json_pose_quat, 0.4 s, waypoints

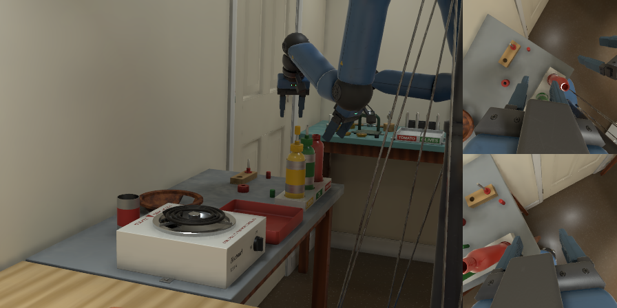R 385 -225 153, 50 -5 -86, -7 -100 2, 76. L 441 -39 243, 22 -31 -92, -82 -58 0, 45. Base. Camera -582 1660 521, 58 -79 -21, -80 -60 2
{"right": {"position": [0.385, -0.225, 0.153], "rotation": [0.018, 0.965, -0.030, 0.260], "gripper": 0.076}, "left": {"position": [0.441, -0.039, 0.243], "rotation": [0.091, 0.871, -0.451, 0.173], "gripper": 0.045}, "base": [0.000, 0.000, 0.000]}

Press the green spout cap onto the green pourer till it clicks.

{"right": {"position": [0.384, -0.224, 0.153]}, "left": {"position": [0.477, 0.029, 0.234], "rotation": [0.114, 0.831, -0.513, 0.184], "gripper": 0.035}}
